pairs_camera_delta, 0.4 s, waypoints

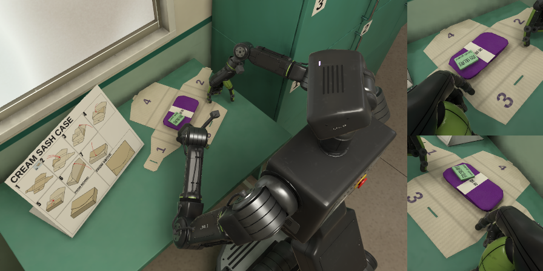R 71 -147 1543, 12 80 58, -99 6 12, 51, tips 15 2 125, 15 92 126, 6 44 74, -10 40 66, -21 39 59. L -21 16 1418, 33 39 86, 69 53 -50, 50, tips 15 -2 124, 15 -91 125, 7 -43 74, -10 -41 66, -22 -39 59. Base. Camera 2028, 0 -56 -83

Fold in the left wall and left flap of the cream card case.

R: position x=+0 y=+4 z=+7 grip=-1 thumb thumb_x=-1 thumb_y=+0 thumb_z=+0 index index_x=+0 index_y=+0 index_z=+0 middle middle_x=+0 middle_y=+0 middle_z=+0 ring ring_x=+0 ring_y=+0 ring_z=+0 little little_x=+0 little_y=+0 little_z=+0 | L: position x=+2 y=+13 z=+15 rotation rx=-0.3 ry=+0.6 rz=+0.4 grip=-1 thumb thumb_x=+0 thumb_y=+0 thumb_z=+0 index index_x=+0 index_y=+0 index_z=+0 middle middle_x=+0 middle_y=+0 middle_z=+0 ring ring_x=+0 ring_y=+0 ring_z=+0 little little_x=+0 little_y=+0 little_z=+0 | base forward=+0 left=+0 turn_left=+0.0
